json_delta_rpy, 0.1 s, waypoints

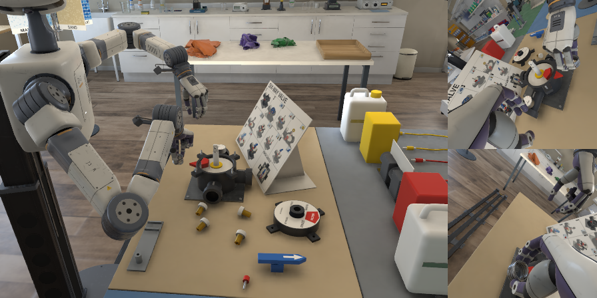R 396 -49 948, 0 1 -100, 35 94 1, 30, tips 15 22 124, 24 67 125, 6 68 126, -10 42 56, -22 41 51. L 480 142 1022, 0 0 -100, -57 82 0, 35, tips 15 -22 124, 23 -71 125, 7 -72 125, -10 -40 66, -21 -40 59. Base. Camera 358 -1137 1552, 16 87 -47, 98 -19 -2

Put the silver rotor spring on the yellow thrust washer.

{"right": {"position": {"x": 18.3, "y": -0.8, "z": 48.0}, "rotation": {"roll": -0.1, "pitch": 0.2, "yaw": 0.0}, "grip": 0.17, "thumb": {"thumb_x": 1.9, "thumb_y": 17.9, "thumb_z": -4.5}, "index": {"index_x": -1.6, "index_y": -10.5, "index_z": -2.7}, "middle": {"middle_x": -0.4, "middle_y": -9.6, "middle_z": -4.0}, "ring": {"ring_x": 0.1, "ring_y": 0.0, "ring_z": -0.1}, "little": {"little_x": 0.3, "little_y": 0.0, "little_z": -0.1}}, "left": {"position": {"x": 0.4, "y": 0.3, "z": 0.3}, "thumb": {"thumb_x": -0.2, "thumb_y": 0.0, "thumb_z": 0.0}, "index": {"index_x": 0.0, "index_y": -0.6, "index_z": 0.5}, "middle": {"middle_x": 0.0, "middle_y": -0.1, "middle_z": 0.0}, "ring": {"ring_x": 0.0, "ring_y": 0.0, "ring_z": 0.2}, "little": {"little_x": 0.3, "little_y": 0.0, "little_z": 0.0}}, "base": {"forward": 0.0, "left": 0.1, "turn_left": 0.0}}
